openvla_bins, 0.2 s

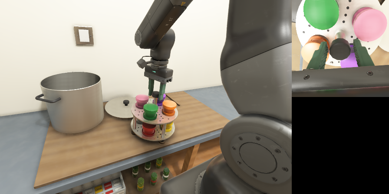R 43 -9 593, -6 89 45, -70 -36 61, 46. Base. Camera 451, 7 -89 -45

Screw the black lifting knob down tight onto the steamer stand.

129 128 128 133 52 89 107 128 128 128
